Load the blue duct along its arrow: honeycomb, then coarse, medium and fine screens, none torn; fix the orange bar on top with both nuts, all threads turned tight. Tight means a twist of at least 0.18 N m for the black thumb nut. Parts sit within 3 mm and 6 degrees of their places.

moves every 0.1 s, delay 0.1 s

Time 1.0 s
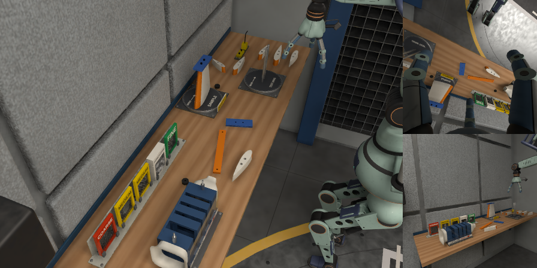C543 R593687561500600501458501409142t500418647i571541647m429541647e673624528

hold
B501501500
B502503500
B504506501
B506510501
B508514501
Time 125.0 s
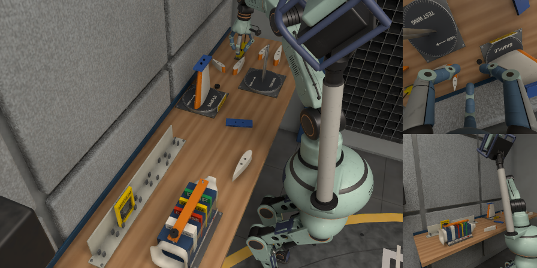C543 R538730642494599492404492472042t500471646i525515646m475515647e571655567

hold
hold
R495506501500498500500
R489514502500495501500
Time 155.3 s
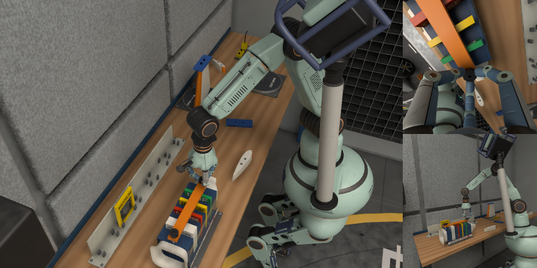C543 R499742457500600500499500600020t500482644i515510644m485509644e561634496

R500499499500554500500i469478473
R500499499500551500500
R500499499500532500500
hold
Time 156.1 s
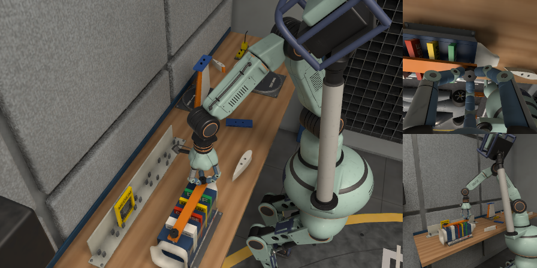C543 R499742457500600500571500571020t500481644i516509644m486509644e561634496

R500498499500495500500t500498500i502501500m499501500
R500498499500492500500t500497500i503502500m497502500
R500499500500475500500t500497499i503501499
R500500500500458500500
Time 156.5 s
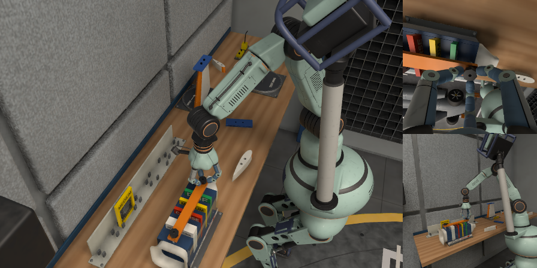C543 R499741457500600500555500584028t500478645i519512645m482511644e561634496

R500501500500451500500t500499500m499501500
R500500500500449500500t500498501i502501501m497502501
R500500501500449500500t500496502i503502502m495502502
R500500501500449500500i504502502m495502502
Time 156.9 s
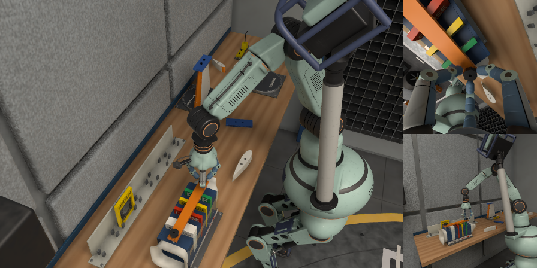C543 R499742457500600501481499598033t500475645i521513645m480512645e561634496

R500500501500449500500t500497501m496502501
R500500500499449500500
R500500500499449500500t500498500
R500500500500449500500
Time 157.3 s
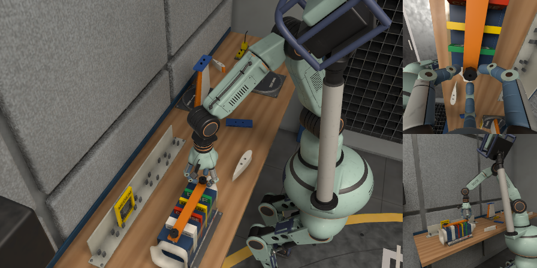C543 R499742457500600500419500558040t500472646i524514646m476514646e561634496

R500500500500448500500i501501500
R500500500500449500500
R500500501500449500500
R500500500500448500500
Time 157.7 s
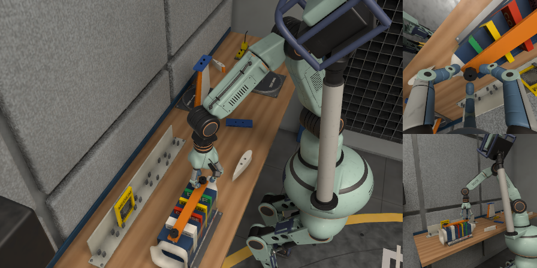C543 R499742457500600500401500484041t500471646i525515646m476514646e561634496

R499500500500448500500
R499500500500450500500
R500500500500450500500
R500500500500449500500
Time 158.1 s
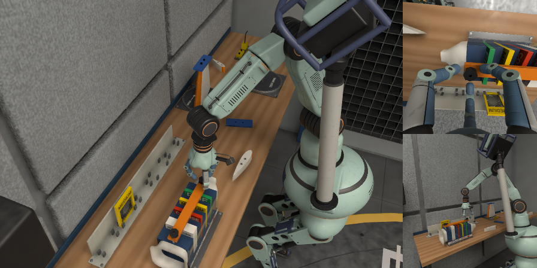C543 R499742457500600500433500425041t500471646i525515646m476514646e561634496

R500500500500449500500
R500500500499449500500
R500500499499450500500
R500500499500449501500
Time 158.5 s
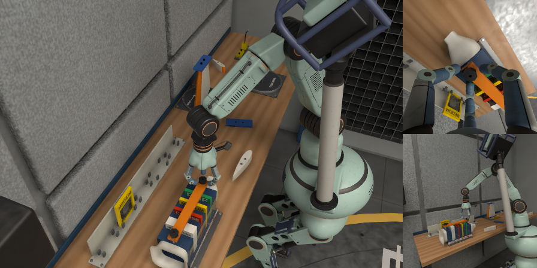C543 R499742457500600500504500400041t500471646i525515646m476514646e561634496

R500500500500448501500
R500500500500449500500
R500500500500449500500
R500500499500449500500
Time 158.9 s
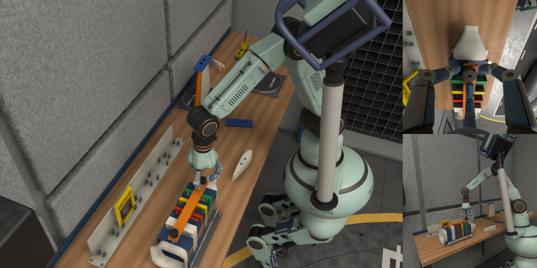C543 R499742457500600500579500439041t500471646i525515646m476514646e561634496

R500500499500449500500
R500500500500449500500
R500500500500449501500
R500500500500453501500
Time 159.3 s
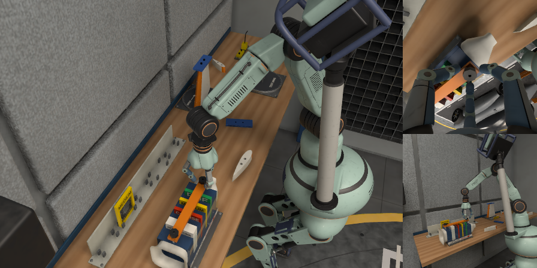C543 R499742457500600500600500503041t500471646i525515646m476514646e561634496

R501500500500471500500
R500500500500489500500
R500500500
hold
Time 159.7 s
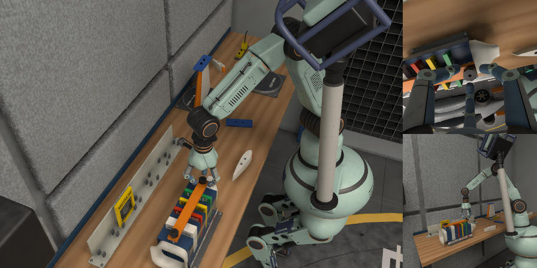C543 R499742457500600500593500538041t500471646i525515646m476514646e561634496

Rt500505500i496497500m504497500
Rt500511500i490494500m510494500
R500500500500501500500t500511500
R500500500500502500500t500508498i490494496m510494496
R500500500500503500500t500518490i477487485m522487485
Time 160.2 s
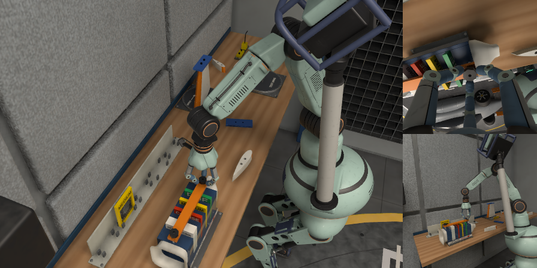C543 R499742457500600500593500537024t500480647i518510647m483510647e561634496

R500500500500508500500t500528482i466480472m533481472
R500500500500516500500t500529481i465480470m534480471
R500499500500532500500t500529481i465480470m534481471
R500499501500547500500m534481471
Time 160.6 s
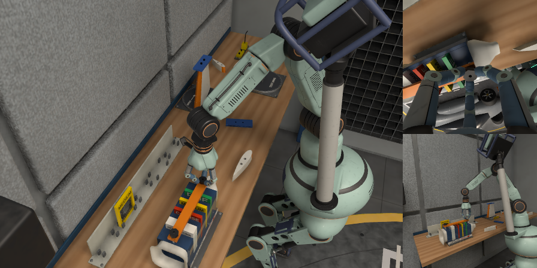C543 R499742457500600500597500524020t500482645i516509645m485508645e561634496

R500499501500552500500t500525484i468480474m532484475
R500499501500553500500t500528482i466478470m535483471
R500499501500554500500
R501499500500555500500i466477470m536483471
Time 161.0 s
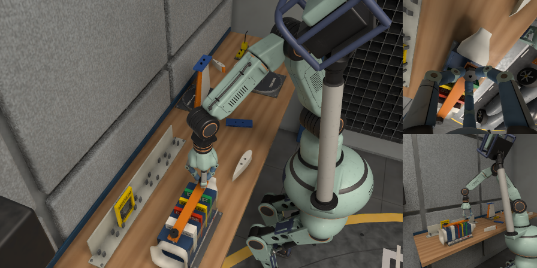C543 R499742457500600500588501452020t500482645i515511645m484507645e561634496

R501499500500555500500
R501499501500555500500
R501499501500554500500
R501499500500553500500
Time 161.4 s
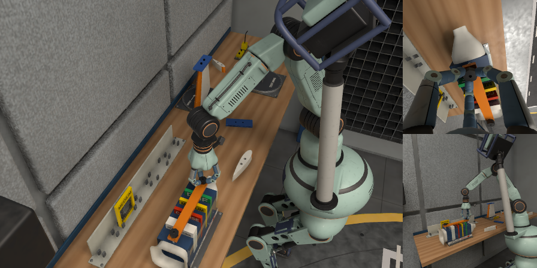C543 R499742457499600500514500401020t500482645i515510645m484507645e561634496

R501499500500554500500
R501499500500555500500
R501499500500554500500i467476470m536484471
R501499500500554500500
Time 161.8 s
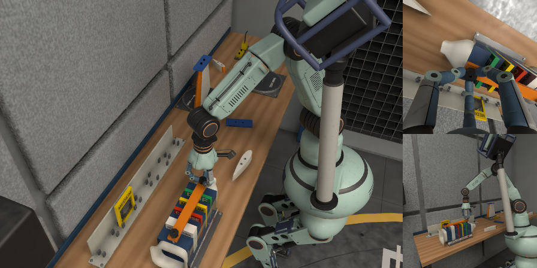C543 R499742457499600501437500422020t500482645i516510645m484507645e561634496

R501499500500554500500
R501499500500554500500
R501499500500554500500
R500499500500554500500
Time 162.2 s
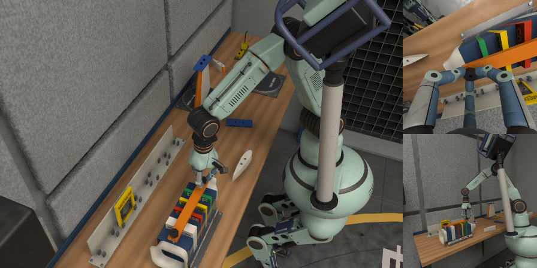C543 R499742457500600501400500493020t500482645i516510645m485508645e561634496

R500499500500554500500
R500499500500555500500
R500499500500554500500
R500499500500553500500
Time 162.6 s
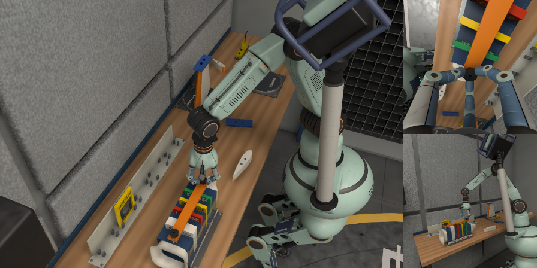C543 R499742457500600501420499560020t500482645i517509645m485508645e561634496

R500499500500553500500
R500499500500555500500
R500499500500555500500
R500499500500554500500m535485472
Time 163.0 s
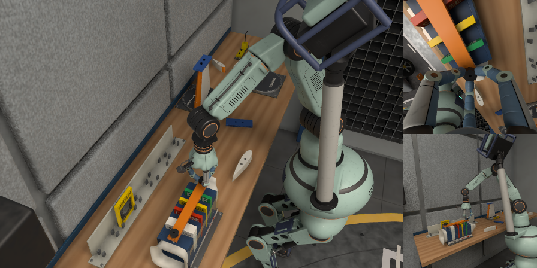C543 R499742457500600500499500600020t500482645i517509645m485508645e561634496

R500499500500554500500
R500499500500550500500
R500499501500532500500
hold
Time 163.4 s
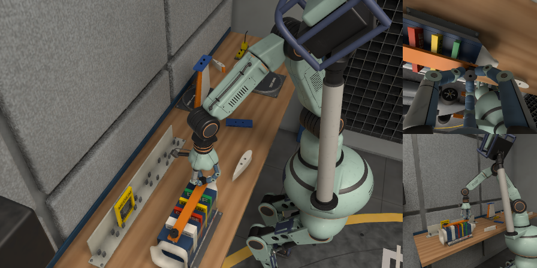C543 R499742456500600500568500574020t500482645i517509645m486508645e561634496

hold
hold
R500498501500498500500t500515492i480487487m520491488
R500498501500496500500t500501500i499500500m501500500
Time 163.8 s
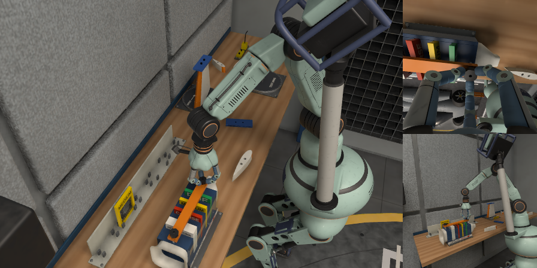C543 R499742456500600500570500571020t500482645i517509645m485508645e561634496

R500498501500495500500t500498500i502501500m499501500
R500499501500492500500t500497500i503501500m497502500
R500499500500475500500t500495500i505502500m495504500
R501499500500458500500t500493501i505503501m493505501
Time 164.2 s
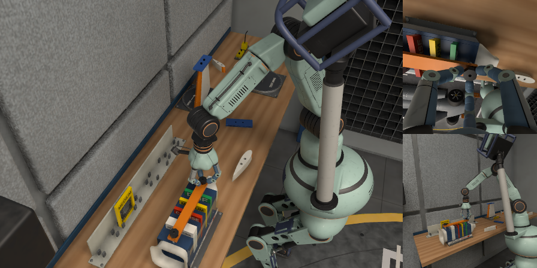C543 R499742457500600500555500584029t500477645i520511645m481510645e561634496

R501500500500450500500t500495501
R500501500500449500500m497502501
R500501500500449500500
R500500501500449500500i501501500
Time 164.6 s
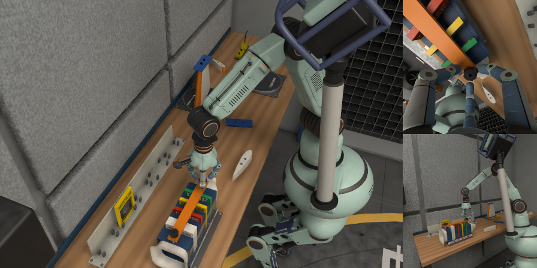C543 R499742457500600500482499598039t500473646i523513646m476514647e561634496

R500500501500449500500
R500500501500449500500
R500500500500449500500
R500500500499449500500
